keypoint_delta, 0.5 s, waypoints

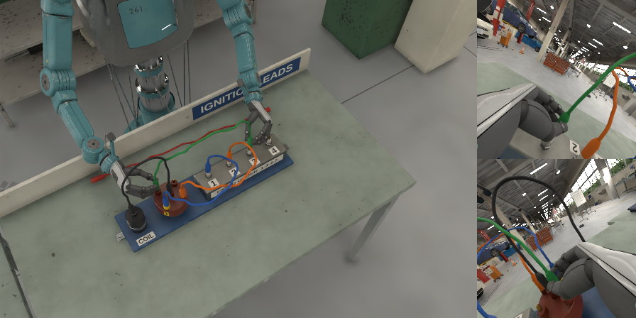R -245 1233 700, 96 27 4, 5 -1 -100, 11, tips 12 36 124, 21 63 124, 4 62 125. L 64 1244 876, -44 33 -84, -89 -3 46, 10, tips 16 -34 124, 24 -58 126, 4 -59 125. Base. Camera 1390, 1 84 54, 100 -2 0

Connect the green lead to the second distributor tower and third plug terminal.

R500508501501500489500500511t502521492i499488496m501489495 L500509500508501498491501507t505471487i496523489m501508497
